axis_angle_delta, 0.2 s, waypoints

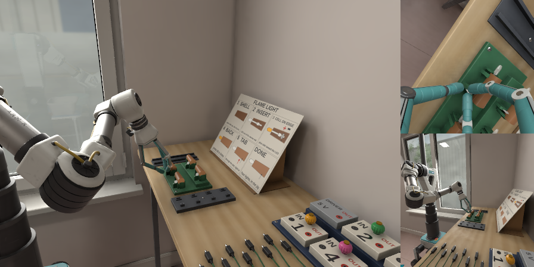R 546 -22 39, 40 9 -91, 91 10 41, 6, tips 0 -13 199, 7 4 199, -7 4 199. Base. Camera 347 -911 492, 34 88 -33, 94 -35 0

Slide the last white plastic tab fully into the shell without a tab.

position: 0.1 0.0 0.0; gripper: 0.6; index: -0.1 -0.1 -0.1; middle: 0.1 -0.1 -0.1
base: 0.0 0.0 0.0
